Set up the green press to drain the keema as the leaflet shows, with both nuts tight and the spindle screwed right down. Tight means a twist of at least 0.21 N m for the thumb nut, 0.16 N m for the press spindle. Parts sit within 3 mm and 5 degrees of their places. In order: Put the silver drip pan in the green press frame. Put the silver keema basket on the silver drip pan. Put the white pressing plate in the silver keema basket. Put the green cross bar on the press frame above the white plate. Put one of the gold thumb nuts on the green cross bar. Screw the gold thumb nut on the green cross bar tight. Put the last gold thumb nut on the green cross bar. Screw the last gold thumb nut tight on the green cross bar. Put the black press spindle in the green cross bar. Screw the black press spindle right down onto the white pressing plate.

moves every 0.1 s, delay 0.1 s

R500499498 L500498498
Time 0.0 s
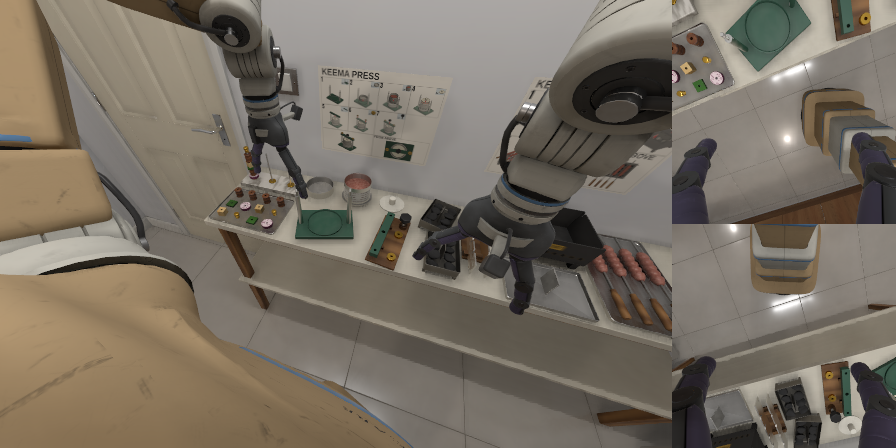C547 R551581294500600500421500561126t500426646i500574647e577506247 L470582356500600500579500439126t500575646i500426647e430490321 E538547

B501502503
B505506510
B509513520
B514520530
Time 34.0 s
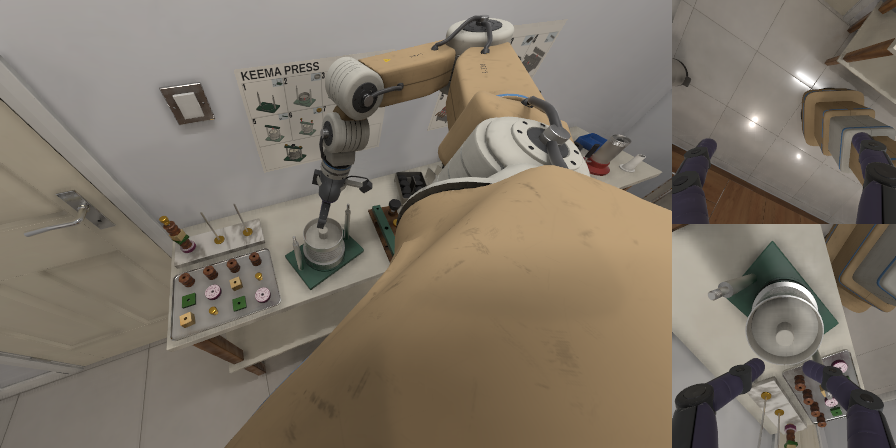C552 R494613345479598503487500401035t500473645i500526647e558534358 L374580188500600500556500583126t500575646i500426647e411488151 E444552

hold
hold
R501499499
B499500499
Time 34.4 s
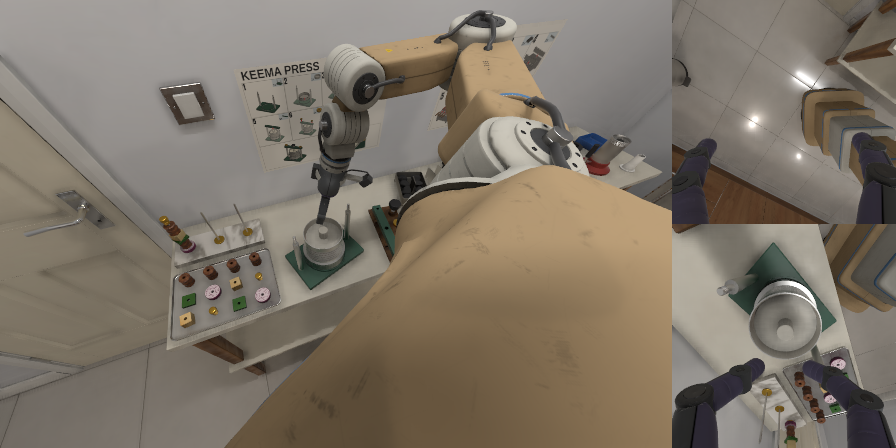C552 R494612345480598503487500401035t500473645i500526647e557534358 L374580188500600500556500583126t500575646i500426647e412488150 E444552

B494500489
B484499472
B476498458
B473498453
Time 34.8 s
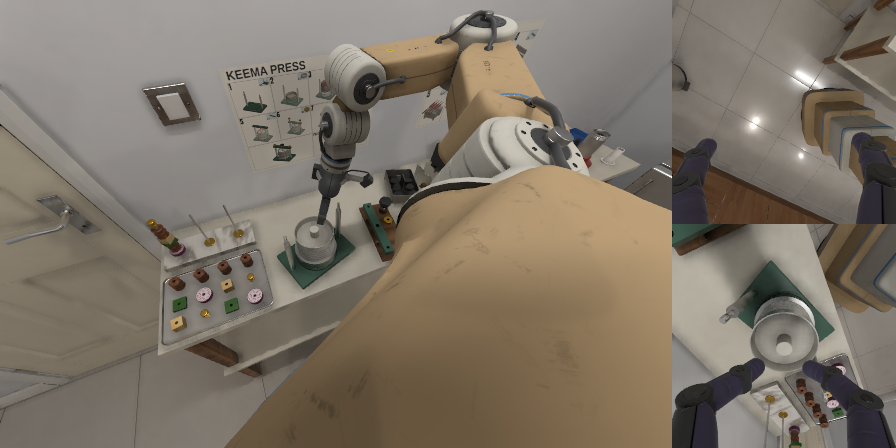C552 R495612345480598503487500401035t500473645i500526647e559534357 L375580188500600500556500583126t500575646i500426647e413488149 E444552

B476499458
B485499473
hold
hold
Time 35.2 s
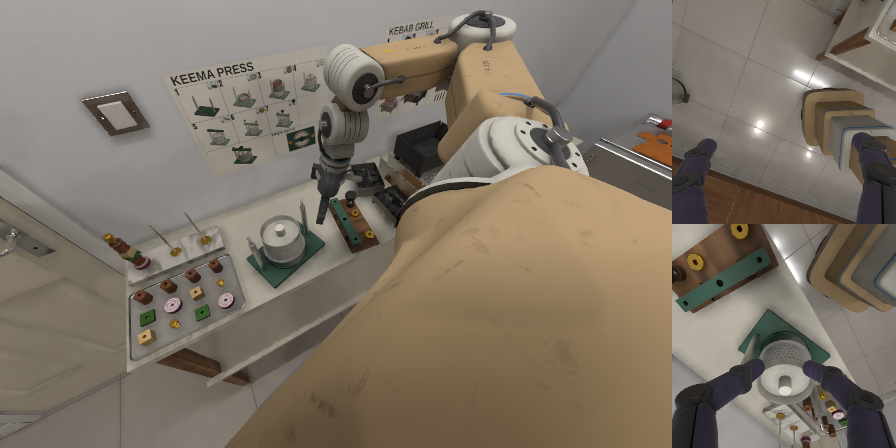C552 R493612346479598503487500401035t500473645i500526647e555534359 L374580189500600500556500583126t500575646i500426647e410489152 E444552

hold
hold
hold
hold
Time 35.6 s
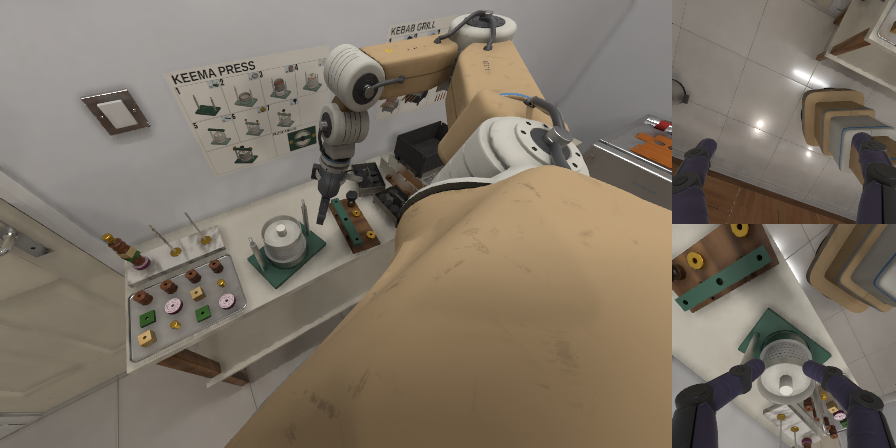C552 R494612345480598503487500401035t500473645i500526647e558534358 L375580188500600500556500583126t500575646i500426647e412488150 E444552

hold
hold
hold
hold
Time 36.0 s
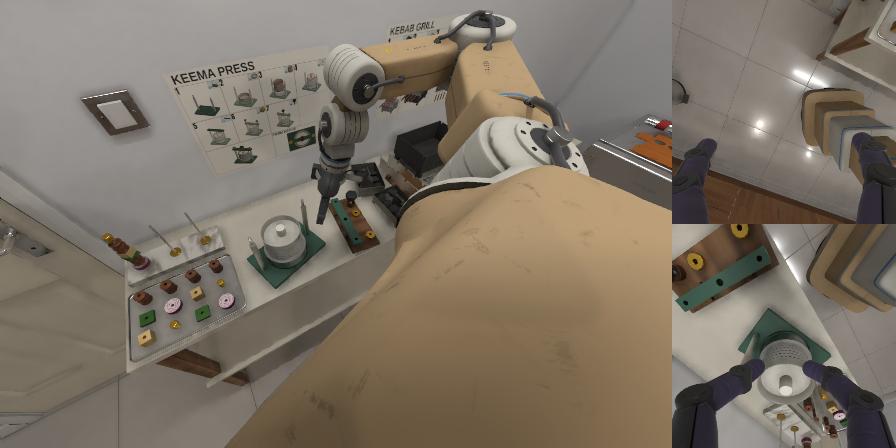C552 R494612345480598503487500401035t500473645i500526647e557534358 L374580189500600500556500583126t500575646i500426647e412488150 E444552

R505499504499506499500
R508502512497514498500
R513512522495523496500
R517523529495528495500
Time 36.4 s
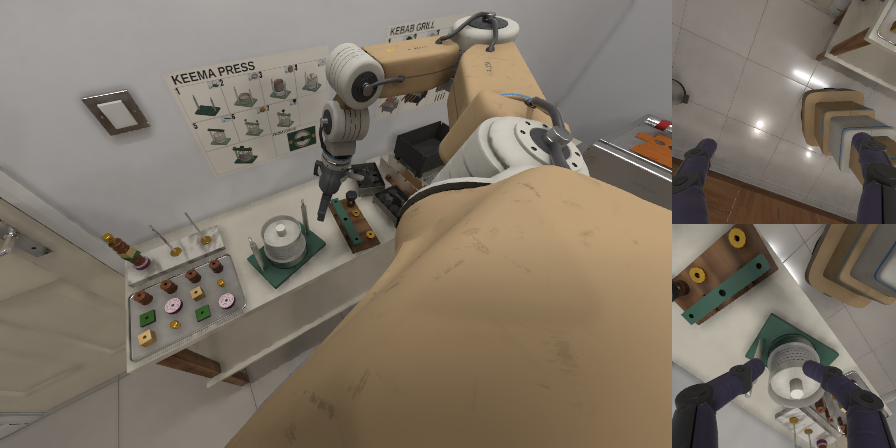C552 R497614350483599502469497405035t500473645i500526647e559535358 L374580188500600500556500583126t500575646i500426647e411488150 E444552

R520529534495532494500
R520531535496533494500i500499500
R519531534497532494500i500500499
R519533532498532494500i500500499
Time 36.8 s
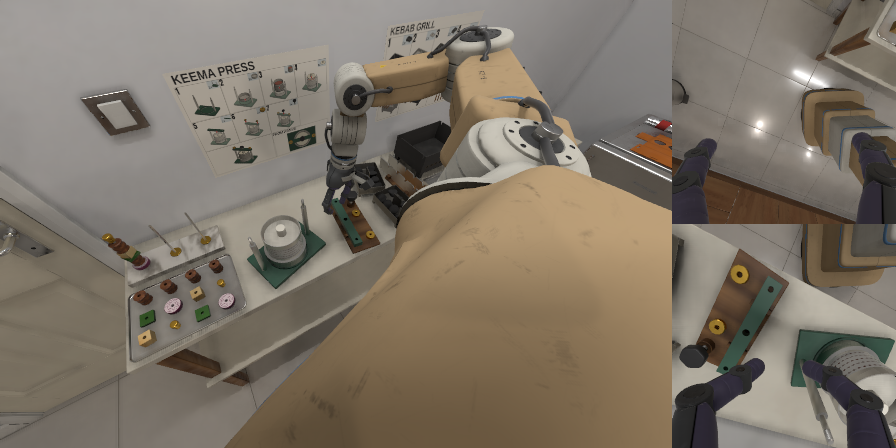C552 R505628365493600500429495430035t500473646i500525647e559539357 L374580188500600500556500583126t500575646i500426647e411488150 E444552

R516536528499530494500i500501500
R513538523500526495500
R508532514501518497500i500500501
R504521505501510499500e490506501
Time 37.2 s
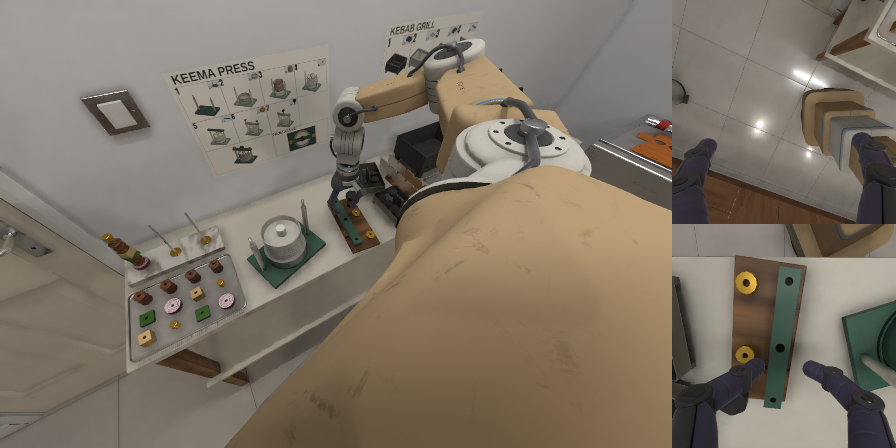C552 R511643375500600499408500460036t500473646i500526647e553544358 L374580188500600500556500583126t500575646i500426647e412488150 E444552

R502509500e494502501
R500501499501501501500e497501501
R500499498e499499500
Re499500500
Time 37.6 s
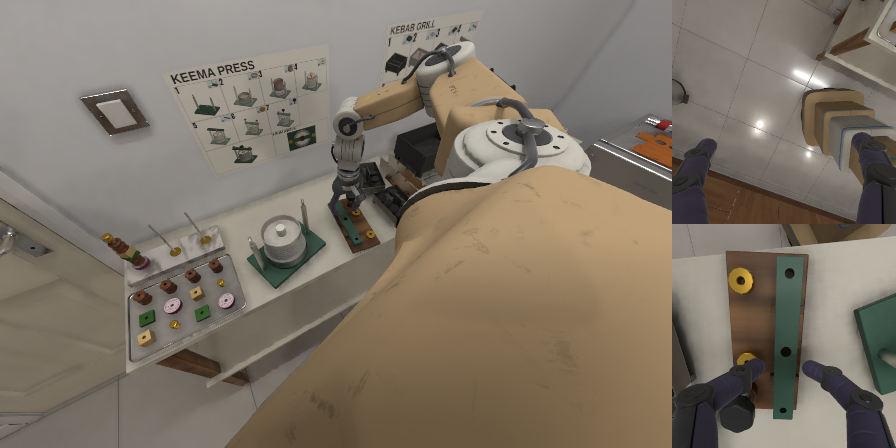C552 R511646375500600500407500463035t500473646i500526647e552544359 L375580188500600500556500583126t500575646i500426647e412488150 E444552

hold
hold
R500503498
R500510497
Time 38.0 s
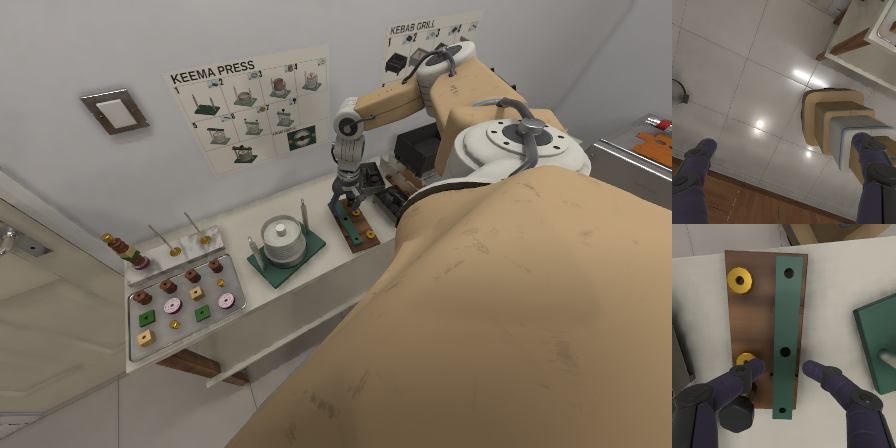C552 R511646375500600500407500463035t500473646i500525647e552544359 L375579188500600500556500583126t500575646i500426647e412488150 E444552

R500516497
R500519498
R501517499
R501513499500500500500
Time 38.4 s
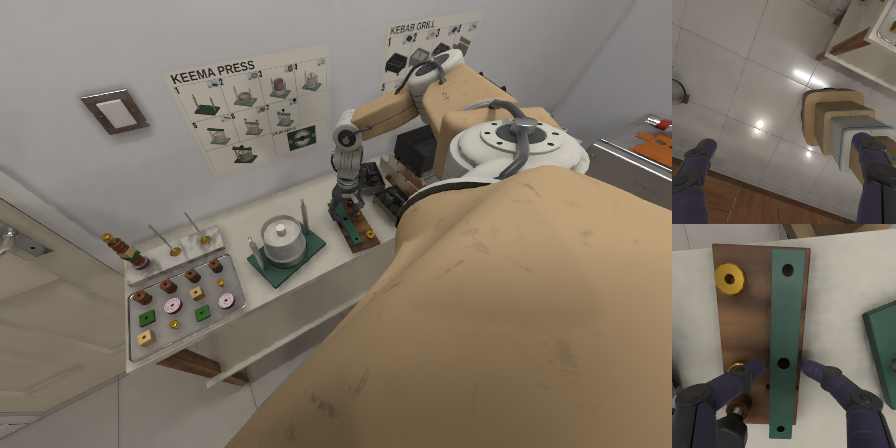C552 R511654375500600500407500463035t500473646i500525647e549548359 L375579188500600500556500583126t500575646i500426647e412488150 E444552

R500506499
R500501499
hold
Rt500505501i500494500
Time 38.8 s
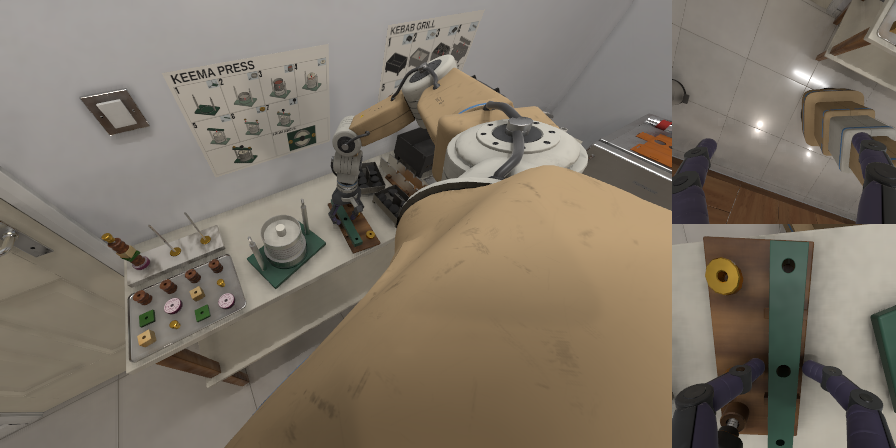C552 R511656375500600500407500463035t500473646i500525647e548549359 L375579188500600500556500583126t500575646i500426647e412488150 E444552

Rt500510501
Rt500506500i500494499
Ri500494500
Rt500511495i500482493
